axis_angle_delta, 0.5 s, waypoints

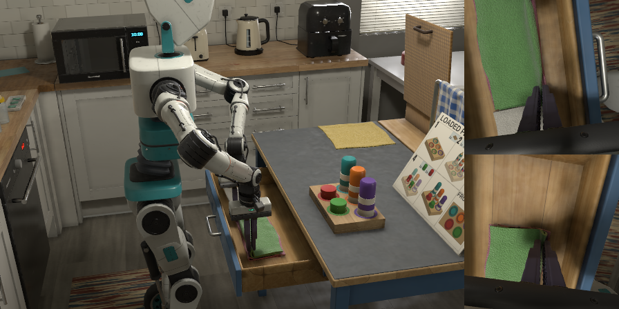R 273 -375 750, 0 0 -100, -100 -2 0, 5. L 269 -179 751, 0 -17 -99, -100 -2 0, 5. Base. Camera 3 -1851 1776, 13 90 -42, 99 -16 -3

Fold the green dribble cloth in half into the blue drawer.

right position: -0.4 -0.1 0.1; rotation: 0.44 0.89 0.08 0.1; gripper: 2.4
left position: -0.3 0.0 0.1; rotation: 0.44 0.83 0.33 0.1; gripper: 2.4
base: 0.0 0.0 0.0
